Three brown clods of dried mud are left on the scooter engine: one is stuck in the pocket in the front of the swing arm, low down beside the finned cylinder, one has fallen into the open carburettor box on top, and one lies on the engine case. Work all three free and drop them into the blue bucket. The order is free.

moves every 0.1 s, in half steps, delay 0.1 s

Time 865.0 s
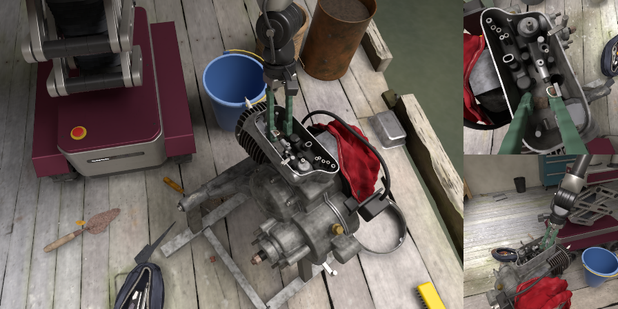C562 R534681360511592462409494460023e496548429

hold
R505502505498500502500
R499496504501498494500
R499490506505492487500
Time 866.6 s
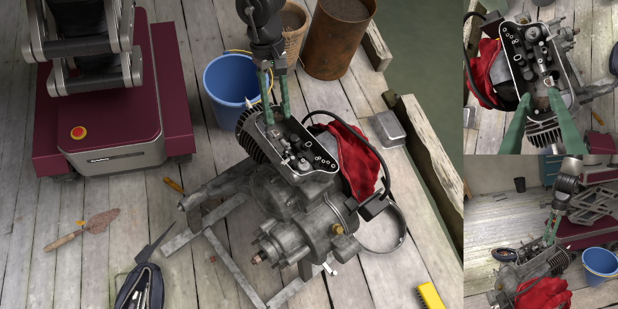C562 R531667366523591466411506455025e488530424

hold
hold
hold
R490466519
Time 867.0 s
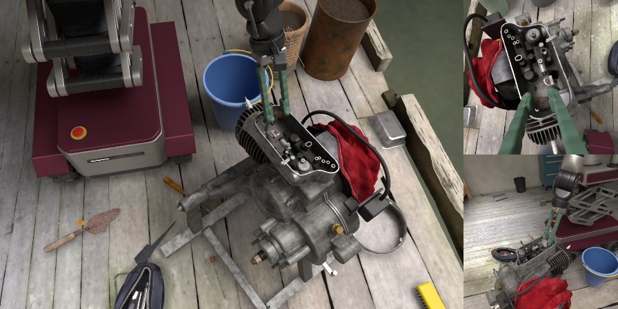C562 R531666366522591466411505455023e488529424

R481440537500498500500
R476446565505488495500
R475474587512478492500
R476492595514474490500
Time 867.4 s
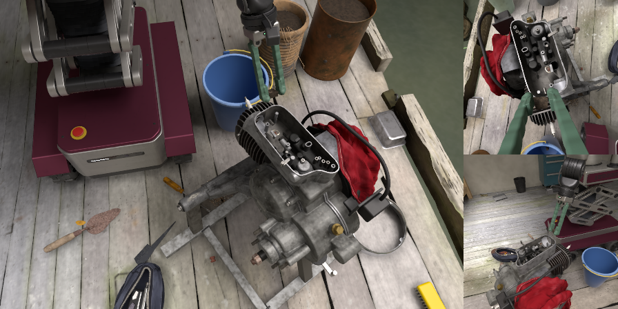C562 R527657376527591470414509450023e483519427

R476502603516474489500
R476516603518474489500
R477528600516474493500
R478542596515476495500
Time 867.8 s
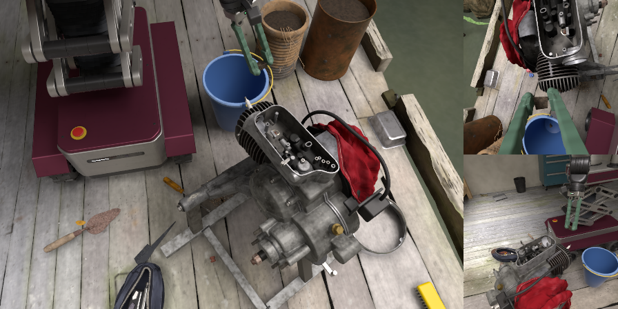C562 R522659397538591486426521436023e476513418

R477552591515480497500
R478560585513480498500e517566452
R479564581513480498500e520576457
R481570580513480498500e519584455
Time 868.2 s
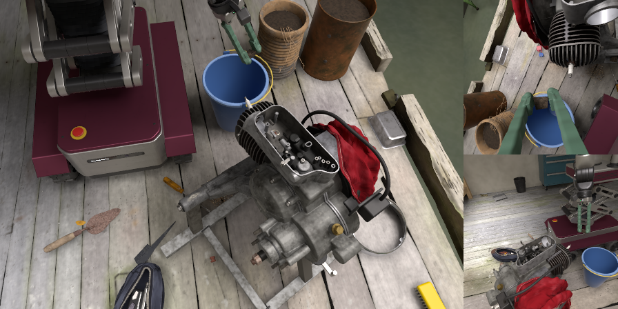C562 R517671416541591501438529428023e479522412

R482574572513482498500e515592452
R484578564510484500500e513596454
R485584558508484500500e512602459
R491586547506486499500
